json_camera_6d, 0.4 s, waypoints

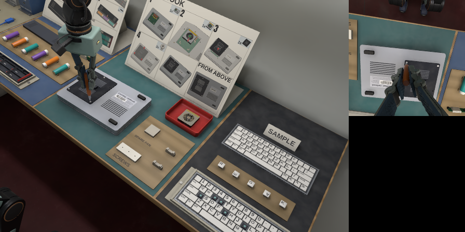R -262 -103 924, -9 68 73, -97 -22 9, 11. Base. Camera 739, 9 -68 -73
{"arm": {"position": [-0.262, -0.103, 0.924], "rotation": [-0.223, 0.699, -0.679, -0.971, -0.221, 0.092], "gripper": 0.011}, "base": [0.000, 0.000, 0.000]}

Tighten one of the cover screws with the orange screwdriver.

{"arm": {"position": [-0.261, -0.108, 0.918], "rotation": [-0.108, 0.717, -0.689, -0.991, -0.136, 0.014], "gripper": 0.006}, "base": [0.000, 0.000, 0.000]}
